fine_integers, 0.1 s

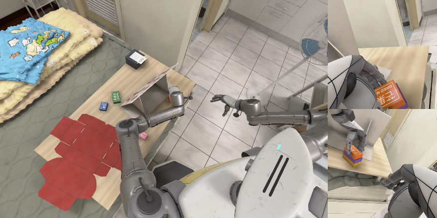R 428 -369 261, 3 13 -99, 99 15 5, 104, tips 9 -10 133, 25 111 135, 6 113 135, -11 113 131. L 625 -157 183, 0 -19 -98, -99 15 -3, 43, tips 13 -19 134, 25 -79 135, 6 -80 135, -11 -80 131. Base. Camera 172 216 1140, 36 -24 -90, -35 -93 11
42772,-36855,26137,-19986,-23404,-1801,10370,884,-977,13262,2462,11097,13532,641,11274,13538,-1141,11347,13111,62459,-15694,18290,19540,-22823,2188,4339,1347,-1946,13399,2508,-7858,13530,627,-7952,13506,-1138,-7965,13147,0,0,0

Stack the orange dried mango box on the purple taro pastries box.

42771,-36870,26131,-19985,-23402,-1781,10370,918,-992,13262,2469,11292,13524,638,11285,13538,-1133,11323,13105,62463,-15449,18372,19540,-22822,2192,2858,1348,-3446,13186,2457,-7018,13410,605,-7694,13418,-1141,-7798,13130,3,9,1
